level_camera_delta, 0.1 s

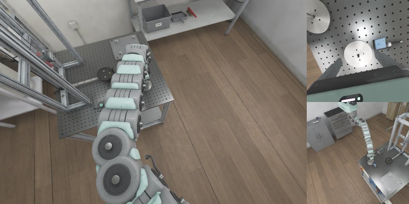R -66 767 457, 0 100 0, -34 0 94, 110. Base. Camera 1670, 0 93 37, 100 0 0

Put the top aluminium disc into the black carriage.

R499514501500500500500 B500500500
